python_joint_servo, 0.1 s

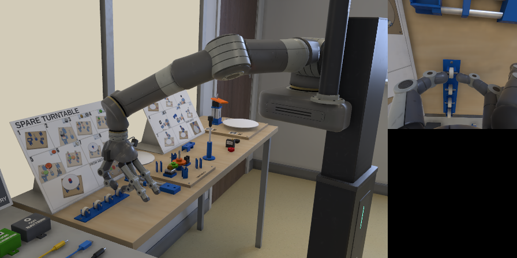R joints -85 86 -62 81 60 74 154, 474 464 829, 0 0 -100, -98 -21 0, 16, tips 0 -21 158, 30 125 157, 0 18 160, -30 124 157. Torso joints 884. Base. Camera -430 1189 1356, 61 -75 -27, -77 -64 3
arm.servo_j([-1.484, 1.497, -1.078, 1.422, 1.050, 1.294, 2.687])
arm.gripper.move(0.016)
arm.move_thumb(0.000, -0.021, 0.158)
arm.move_index(0.030, 0.125, 0.157)
arm.move_middle(0.000, 0.018, 0.160)
arm.move_ring(-0.030, 0.124, 0.157)
torso.move(0.884)
base.move(0.000, 0.000, 0.000)

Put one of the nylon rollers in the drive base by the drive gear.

arm.servo_j([-1.487, 1.496, -1.077, 1.427, 1.052, 1.292, 2.686])
arm.gripper.move(0.015)
arm.move_thumb(0.000, -0.019, 0.158)
arm.move_index(0.030, 0.125, 0.156)
arm.move_middle(0.000, 0.016, 0.160)
arm.move_ring(-0.030, 0.125, 0.157)
